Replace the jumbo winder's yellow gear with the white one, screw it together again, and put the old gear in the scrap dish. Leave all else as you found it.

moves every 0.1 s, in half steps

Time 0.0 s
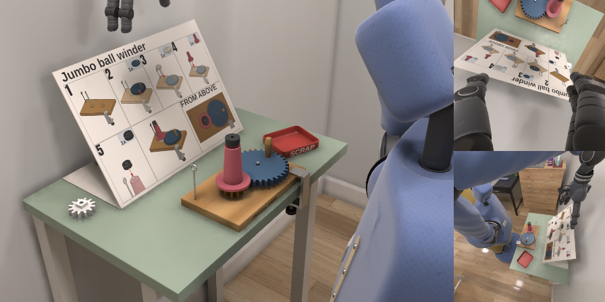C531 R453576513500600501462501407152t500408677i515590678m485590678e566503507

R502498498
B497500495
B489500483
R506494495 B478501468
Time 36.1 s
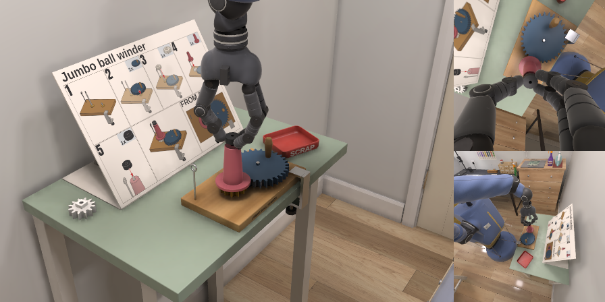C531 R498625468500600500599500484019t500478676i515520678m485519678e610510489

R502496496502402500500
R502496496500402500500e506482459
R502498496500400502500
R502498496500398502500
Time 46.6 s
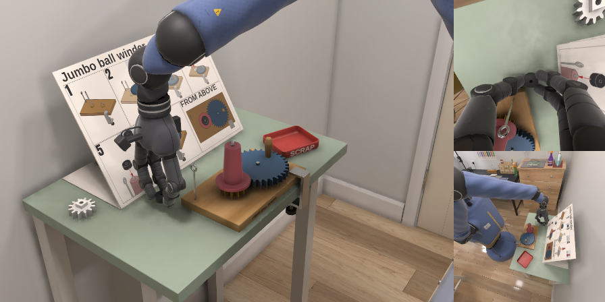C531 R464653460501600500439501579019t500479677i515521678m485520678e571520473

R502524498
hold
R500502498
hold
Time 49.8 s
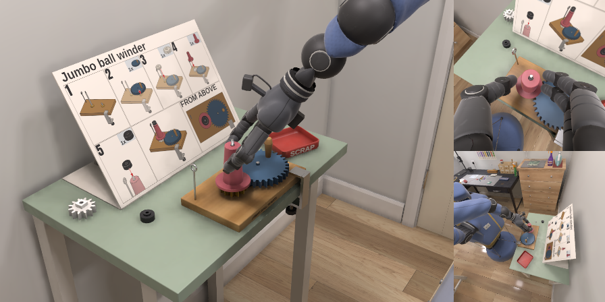C531 R500636468442581511519500598048t500464677i515535678m485535678e634519510

Rt500506500i500495500m500495500
Rt500506500i500495500m500495500
Rt500506500i500495500m500495500
Rt500506500i500495500m500495500
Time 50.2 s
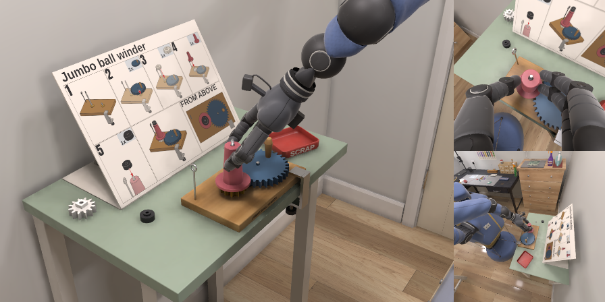C531 R500636468442581511519500598032t500473677i515528678m485528678e634519510

Rt500503500i500495500m500495500
Rt500500499i500495500m500499500
Rt500503499i500499500m500498500
Rt500508498i500497499m500496499
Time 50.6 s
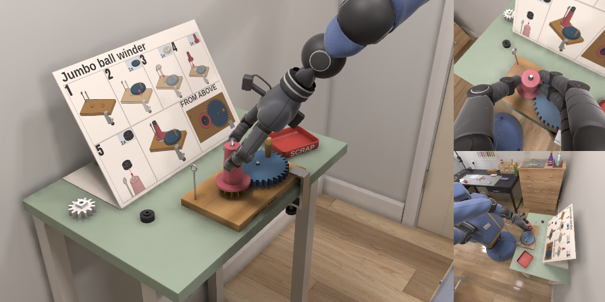C531 R500636468442581511519500598030t500473677i515525679m485526679e634519510

Rt500512497i500495498m500493498
Rt500512496i500493497m500491497
R500482498t500512496i500492497e508516521
R500456498m500491497e517524532
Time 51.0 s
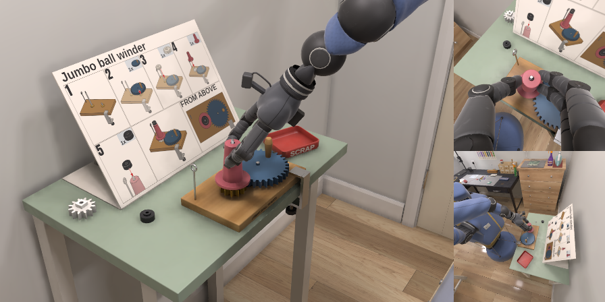C531 R500633468442581511519500598027t500476677i515525678m485526678e634520512

R502436498e530510517
R502428498e534494495
R500424496e535492492
R500424498e525510512
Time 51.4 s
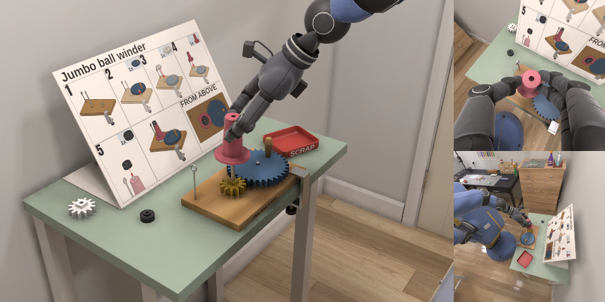C531 R500618468442581511519500598027t500476677i515524678m485526678e641520512

R500424500e518512516
R498426500e522502502
R506434521e538504502
R518448555e554518519
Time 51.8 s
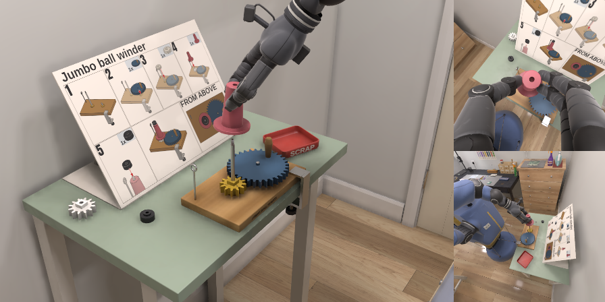C531 R501603472442581511519500598026t500476677i515525678m485525678e647521513

R525466590e564534538
R531486609e567546547
R532498617e567552547
R532498615e561558550
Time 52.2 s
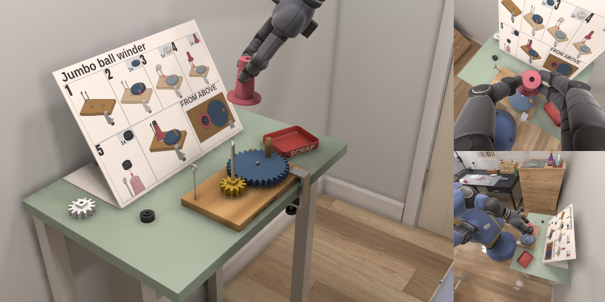C531 R508601496442581510518501598026t500476677i515525678m485525678e661530522

R534496613e551574563
R534496617e550572555
R532504617e550560539
R532508613e549552529
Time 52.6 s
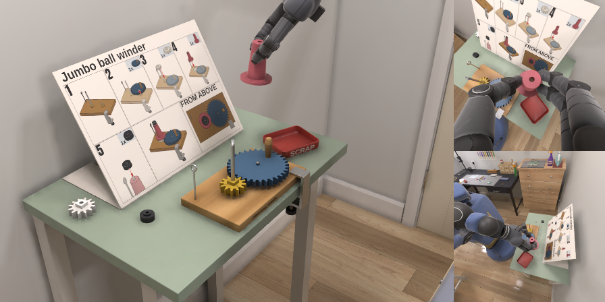C531 R515602523442581510518501598026t500476677i515525678m485525678e671545533

R529528606502502502500e543554530
R525558592e539558532
R519588564e528560533
R510608535e516560535
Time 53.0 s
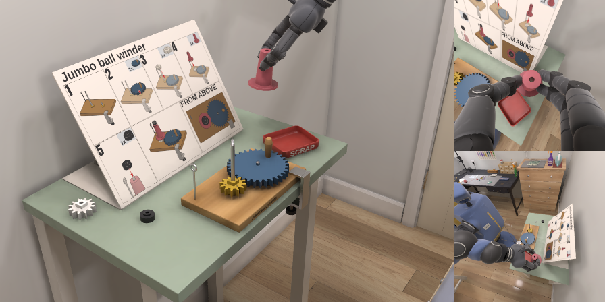C531 R520617541442581511519501598026t500476677i515525678m485525678e679556539

R503616512e507556533
R502616500e503554532
R502600496e501546526
R500574496500500500500e500536520
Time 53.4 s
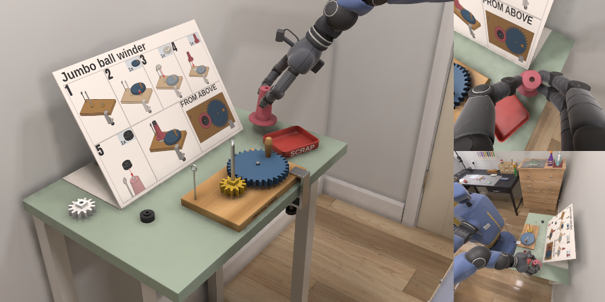C531 R520641542442581511519500598026t500476677i515525678m485525678e679566545

R500548496e499526514
R502526496
R502510496
hold
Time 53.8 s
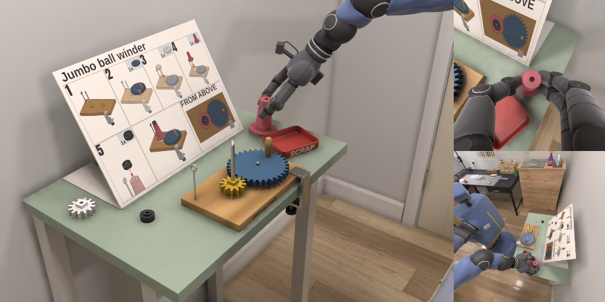C531 R520646542442581511519500598026t500476677i515525678m485525678e679569547

R500502498
hold
Rt500509497m500493498
R500500496500498500500t500504499i500497499m500497499
R500498498500496500500t500499500i500501500m500501500
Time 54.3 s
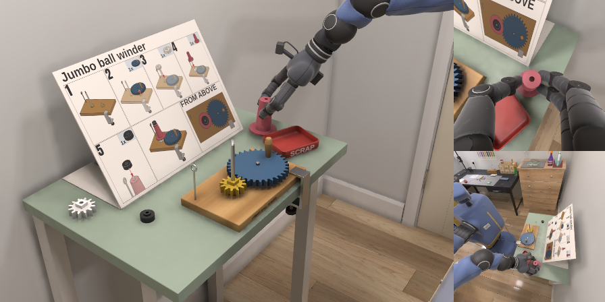C531 R520646542442581511518500598027t500476677i515525678m485525678e679570547

Rt500498500i500502500m500502500
R500494496500502500500t500497500i500503500m500503500
R500470496t500497500i500504500m500504500
R499440494500502500500t500490500i500509500m500509500
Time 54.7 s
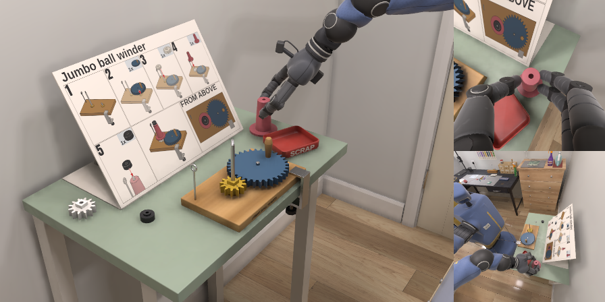C531 R520644542442580511518500598033t500473677i515528678m485528678e679569547

R493418475492518499500t500483500i500515500m500515500e490456479
R484408445482540500500i500512500m500512500e467430469
R476420424474554503500e451438477
R476446418472560505500e442448482
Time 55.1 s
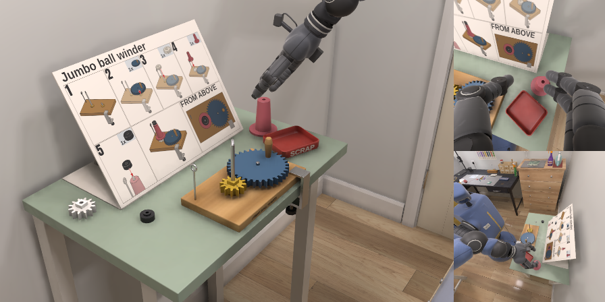C531 R517626532444581516542512590062t500457677i515541678m485542678e673557542

R476466422473562507500t500499500e437446476
R476468420473562507500e434438468
R475466416471562507500e432436463
R473468414471564507500e425436457
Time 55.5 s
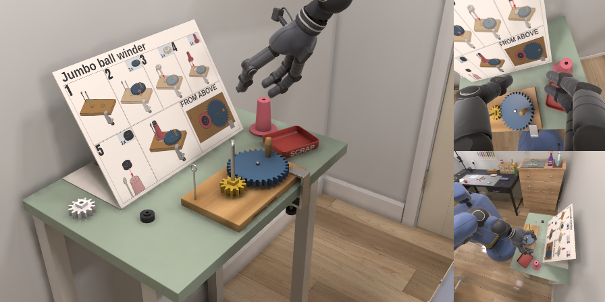C531 R512619515449582524577532556064t500456677i515542678m485542678e658543534

R473476412466566501500e415440456
R473480410460568498500e411446455
R471486412457570492500
R471492416456570484500
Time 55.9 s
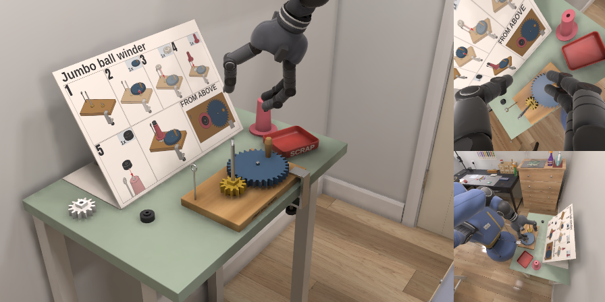C531 R507616496462589523592539501064t500456677i515542678m485542678e638530524

R470496419458570480500e401470456
R470500419460570478500e410464441
R472504418463572476500e409466437
R472516420469570473500e406478445
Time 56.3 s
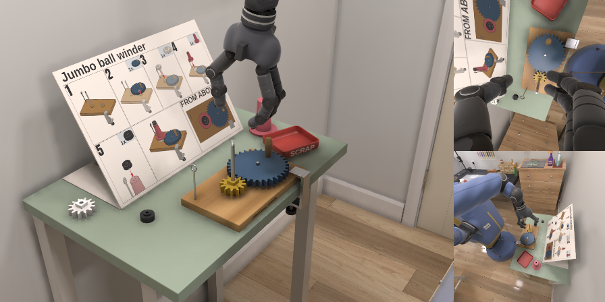C531 R501616478486599509581517443064t500456677i515542678m485542678e617522511

R478556438477554476500e417500472
R486600463486536483500e427532515
R494620484493518493500e442554544
R498618496e457558551
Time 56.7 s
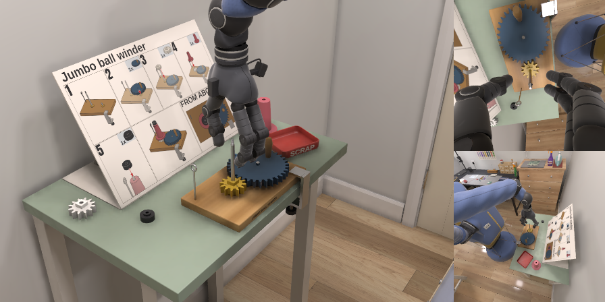C531 R498635469500600501561500421064t500456677i515542678m485542678e601527511

R502594496e470548541
R502566496e479536530
R500536496e488522519
R500514498
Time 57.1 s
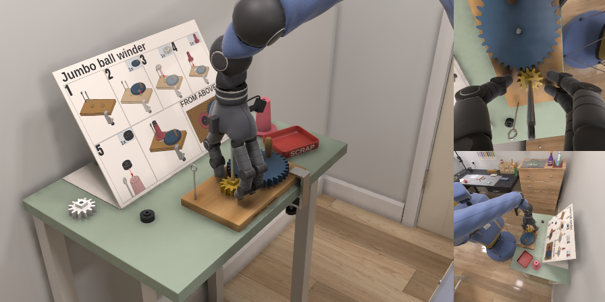C531 R498651468500600500561500421064t500456677i515542678m485542678e595534516

hold
R500500498
hold
R500498498
Rt500504500i500497500m500497500
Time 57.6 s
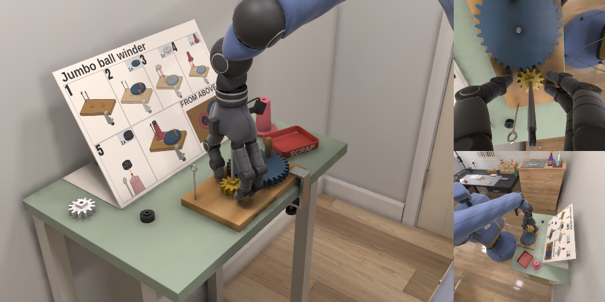C531 R498652469500600500561500421064t500456677i515542678m485542678e595534517

Rt500505500i500495500m500495500
Rt500505500
Rt500506500i500495500m500495500
Rt500506500i500495500m500495500
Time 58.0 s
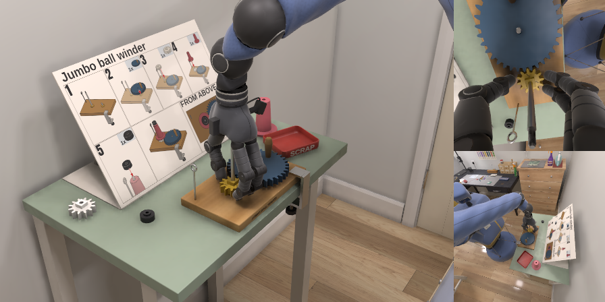C531 R498652469500600500561500421052t500462677i515537678m485537678e595534517

Rt500506500i500495500m500495500
Rt500506500i500495500m500495500
Rt500501500i500500499m500495500
Rt500503499i500498500m500499500
Rt500506498i500496499m500498499
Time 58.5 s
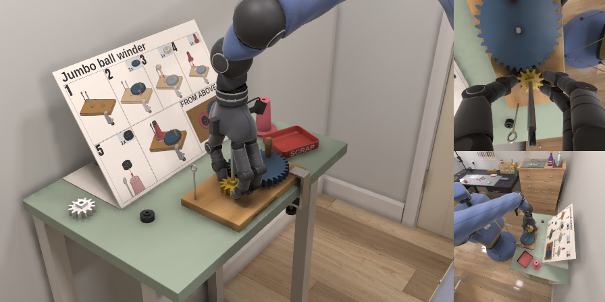C531 R498652469500600500561500421045t500466677i515535678m485533678e595534517

Rt500509498i500493499m500496499
Rm500495499
R500496498t500508498i500492498m500494499
R500476498
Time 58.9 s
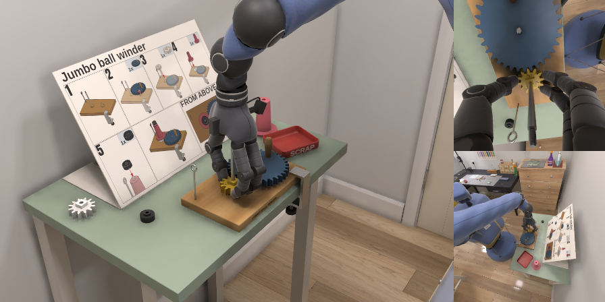C531 R498651469500600500561500421043t500468677i515534678m485532678e595534517

R502454496
R502436496
R500428498e524470475
R500426498e523468472
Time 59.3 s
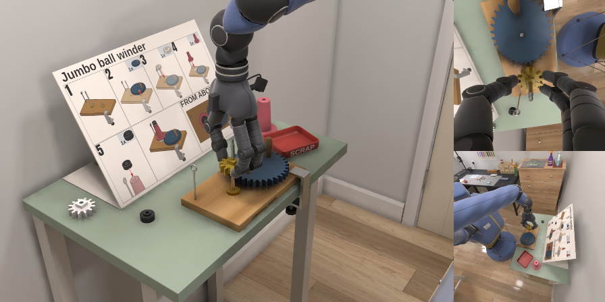C531 R498637469500600500561500421043t500467677i515534678m485532678e600529513

R500426498e521470472
R500426498e519470472
R499428494e517472472
R497436486501508506500e520480482
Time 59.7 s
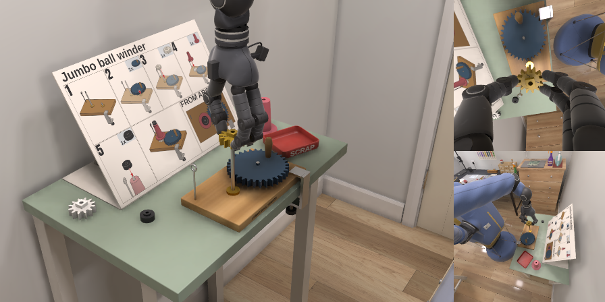C531 R498622468499600500561501420043t500467677i515533678m485532678e605522507

R491450475501516512500
R488488457500530524500
R480530440499542534500
R475552432496550537500
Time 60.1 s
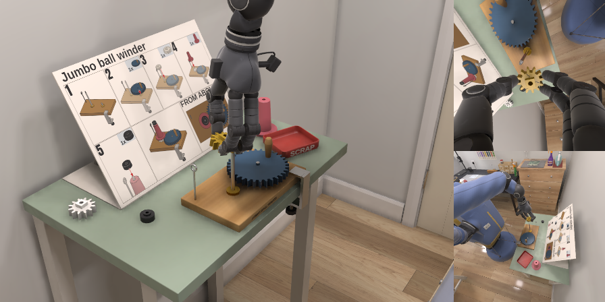C531 R494622458480598503537511408043t500467677i515533678m485532678e608524511

R472558424489554535500e475536533
R466560421484560524500e447528511
R458560424478568504500e408528489
R453556436476568486500e389528473
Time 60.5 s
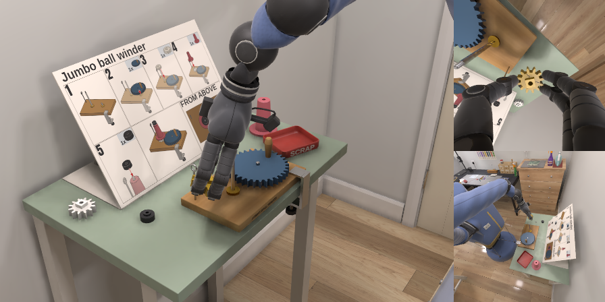C531 R486635443472596504489501401043t500467677i515533678m485532678e595530511

R455544456479560470500e390528463
R463544468484550465500
R469558473490544465500
R478566480493532475500
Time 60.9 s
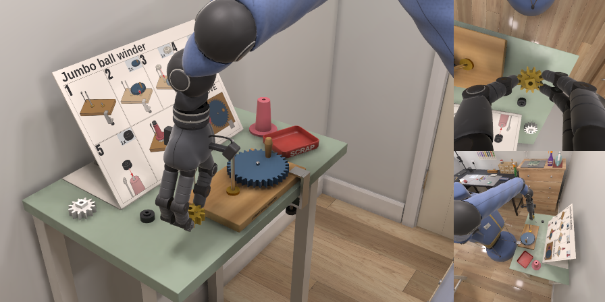C531 R479647436497600500453499412043t500467677i515533678m485532678e571536502

R489566491497514488500
R500554498e473528507
R502536498
R502518498
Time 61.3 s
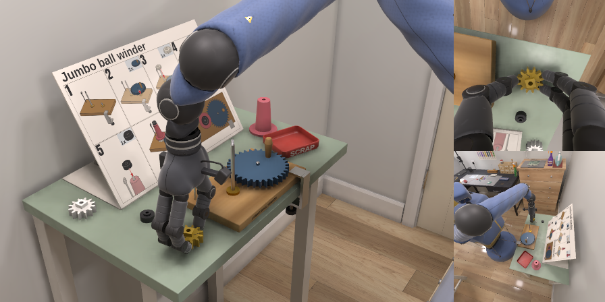C531 R478658436500600500451500413043t500467677i515533678m485532678e563543503

R500506498
hold
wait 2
R500498498502498500500t500504499i500497499m500498499
R500496498t500500499i500499500m500499500
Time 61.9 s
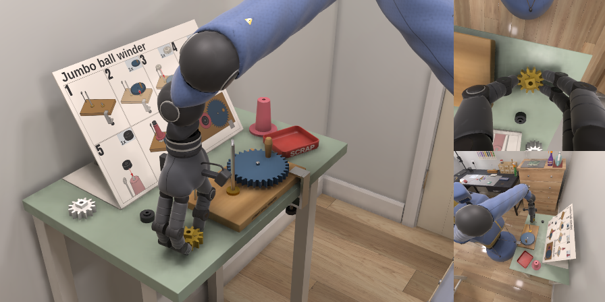C531 R478658436500600500451500413043t500468677i515534678m485532678e563543503

R500494496t500498500i500501500m500502500
R500488498500502500500t500497500i500503500m500503500
R500462498500500500500t500497500i500503500m500504500
R498438500500492500500t500498500
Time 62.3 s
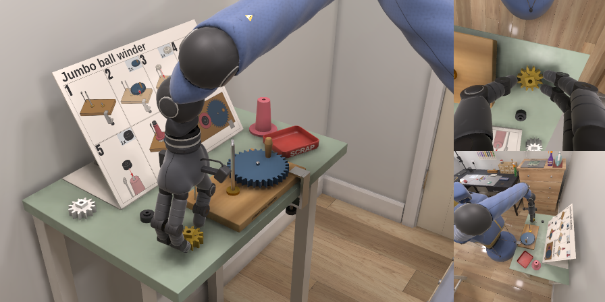C531 R478655436500600500451500413048t500464676i515536678m485535678e564542502

R487446509500462500500t500498500i500499500e520466476
R472470517500430500500i500499500e511468469
R466486522502414500500t500499500
R466494524502412500500
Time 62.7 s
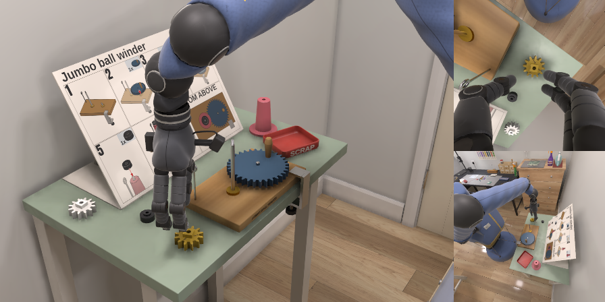C531 R473647439500600500494500400051t500463676i515536678m485536678e567534496

R466498526500410500500e499482472
R466498524500410502500e499480468
R466496524500410502500e499480466
R466498524500408502500e494482464
